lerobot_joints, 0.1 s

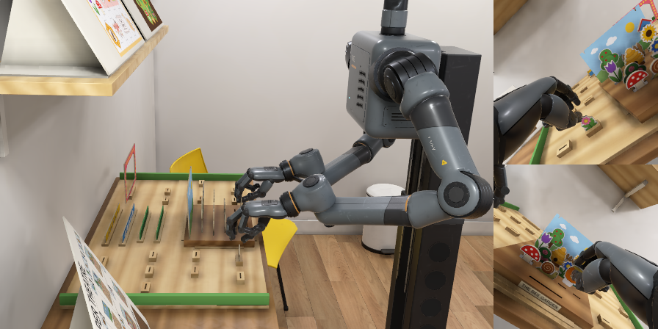R joints -23 21 -46 110 -70 -40 80, 416 -57 81, 51 3 -86, 86 5 51, 0, tips 20 54 116, 25 66 124, 6 63 127, -12 33 67. L joints -23 44 -37 119 -45 -38 80, 430 188 81, 41 -2 -91, -91 4 -41, 14, tips 17 -42 122, 26 -73 125, 6 -73 125, -12 -33 68. Torso joints 811. Base. Camera 486 1488 704, -4 -95 -31, -100 4 3
{"right_j1.pos": -23.1, "right_j2.pos": 21.0, "right_j3.pos": -46.4, "right_j4.pos": 110.1, "right_j5.pos": -70.1, "right_j6.pos": -40.1, "right_j7.pos": 80.3, "right_grip.pos": 0, "right_thumb_x.pos": 20.4, "right_thumb_y.pos": 53.8, "right_thumb_z.pos": 116.1, "right_index_x.pos": 25.2, "right_index_y.pos": 65.6, "right_index_z.pos": 124.2, "right_middle_x.pos": 5.6, "right_middle_y.pos": 62.8, "right_middle_z.pos": 126.8, "right_ring_x.pos": -12.5, "right_ring_y.pos": 33.3, "right_ring_z.pos": 67.5, "left_j1.pos": -22.7, "left_j2.pos": 44.1, "left_j3.pos": -37.1, "left_j4.pos": 119.4, "left_j5.pos": -45.5, "left_j6.pos": -37.7, "left_j7.pos": 79.7, "left_grip.pos": 15, "left_thumb_x.pos": 17.4, "left_thumb_y.pos": -42.3, "left_thumb_z.pos": 122.0, "left_index_x.pos": 25.9, "left_index_y.pos": -73.0, "left_index_z.pos": 124.8, "left_middle_x.pos": 5.6, "left_middle_y.pos": -73.3, "left_middle_z.pos": 124.8, "left_ring_x.pos": -12.4, "left_ring_y.pos": -33.2, "left_ring_z.pos": 67.7, "t1.pos": 810.8, "forward.pos": 0.0, "left.pos": 0.0, "turn_left.pos": 0.0}

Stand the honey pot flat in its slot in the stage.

{"right_j1.pos": -22.8, "right_j2.pos": 21.4, "right_j3.pos": -46.1, "right_j4.pos": 109.9, "right_j5.pos": -69.6, "right_j6.pos": -39.5, "right_j7.pos": 80.2, "right_grip.pos": 0, "right_thumb_x.pos": 24.4, "right_thumb_y.pos": 73.9, "right_thumb_z.pos": 101.9, "right_index_x.pos": 24.1, "right_index_y.pos": 53.0, "right_index_z.pos": 120.7, "right_middle_x.pos": 5.6, "right_middle_y.pos": 53.9, "right_middle_z.pos": 123.5, "right_ring_x.pos": -12.2, "right_ring_y.pos": 33.1, "right_ring_z.pos": 67.9, "left_j1.pos": -22.6, "left_j2.pos": 44.0, "left_j3.pos": -37.3, "left_j4.pos": 119.3, "left_j5.pos": -45.1, "left_j6.pos": -37.7, "left_j7.pos": 79.6, "left_grip.pos": 15, "left_thumb_x.pos": 17.5, "left_thumb_y.pos": -42.3, "left_thumb_z.pos": 122.0, "left_index_x.pos": 26.1, "left_index_y.pos": -73.3, "left_index_z.pos": 124.8, "left_middle_x.pos": 5.6, "left_middle_y.pos": -72.7, "left_middle_z.pos": 125.4, "left_ring_x.pos": -12.2, "left_ring_y.pos": -33.0, "left_ring_z.pos": 68.1, "t1.pos": 810.7, "forward.pos": 0.0, "left.pos": 0.0, "turn_left.pos": 0.0}
